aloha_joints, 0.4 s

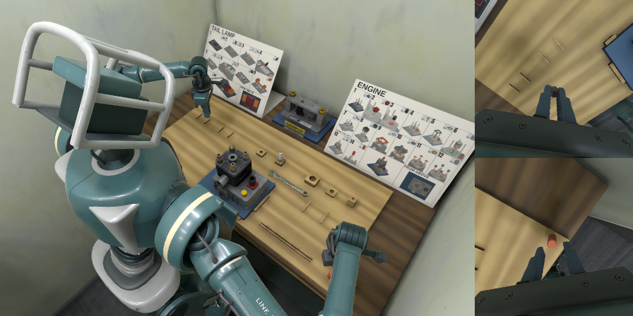R joints 112 107 -125 122 -103 82 65, 273 -456 81, 0 0 -100, -73 -69 0, 35. L joints 80 49 -81 98 -96 93 -8, 477 237 144, 0 0 -100, -84 -55 0, 12. Torso joints 359. Base. Camera -92 -494 947, 45 46 -77, 66 -75 -7
[1.398, 0.853, -1.409, 1.718, -1.674, 1.620, -0.137, 0.11, 1.961, 1.864, -2.183, 2.136, -1.797, 1.433, 1.134, 0.31, 0.359, 0.000, 0.000, 0.000]

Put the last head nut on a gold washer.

[1.436, 0.692, -1.354, 1.866, -1.630, 1.721, 0.995, 0.00, 1.961, 1.865, -2.183, 2.137, -1.797, 1.433, 1.134, 0.31, 0.359, 0.000, 0.000, 0.000]
